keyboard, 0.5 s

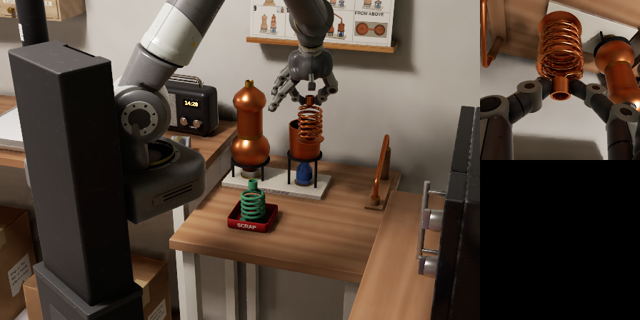R 174 611 1696, 5 89 45, -99 0 11, 17, tips 0 -21 175, 30 99 175, 0 20 178, -30 95 177. Base. Camera 939, -1 42 91, 100 2 0

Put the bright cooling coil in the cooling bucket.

> r32 w80 q19 x15
